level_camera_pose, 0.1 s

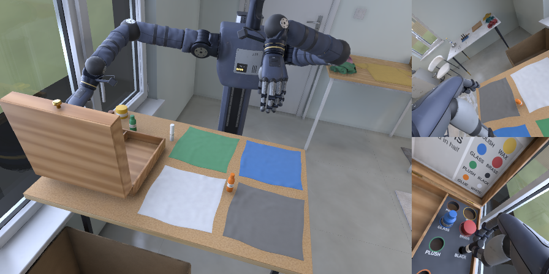R -413 622 905, 0 100 0, -49 0 -87, 9, tips 16 33 124, 24 55 126, 7 58 125, -10 43 56, -22 42 51. L 215 394 783, 0 100 0, 4 0 100, 96, tips 15 12 123, 21 -106 124, 4 -106 125, -13 -107 122, -28 -104 102. Base. Camera 1569, 5 58 81, 100 -9 0
R397656476500600500451500413009t500500500i500500500m500500500r500500500l500500500 L554599446500600500504500600096t500500500i500500500m500500500r500500500l500500500 B500500500

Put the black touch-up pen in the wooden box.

R397656476500600500451500413000t502516495i498492497m499492497r500500499
